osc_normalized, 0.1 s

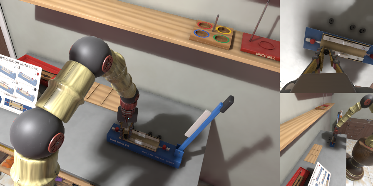R 564 -17 99, 0 0 -100, 37 -93 0, 19. Base. Camera -122 -318 1081, 69 26 -68, 43 -90 9

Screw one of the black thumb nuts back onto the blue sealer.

[0.000, 0.000, 0.000, 0.000, -0.007, -0.360, 0.86, 0.000, 0.000, 0.000]
